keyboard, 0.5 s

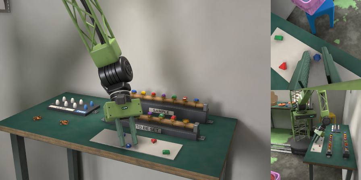R -17 421 779, 19 80 -56, -95 0 -32, 28. Camera 432, 0 30 95, 100 0 0

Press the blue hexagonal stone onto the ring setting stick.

> x27
